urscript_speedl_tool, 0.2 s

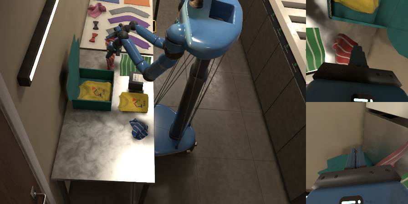R -157 1478 1738, -85 42 -31, 39 91 17, 6. L -139 1469 1529, -47 88 -1, -88 -47 -1, 2. Base. Camera 1653, 10 79 61, 99 -13 0

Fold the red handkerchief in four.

speedl(in_tool([0.018, 0.045, 0.085, -0.10, 0.02, 0.08]), a=5) # right
rq_move(246) # right
speedl(in_tool([0.001, 0.028, 0.106, 0.04, 0.00, -0.01]), a=5) # left
rq_move(255) # left
set_base([0.000, 0.000, 0.00])
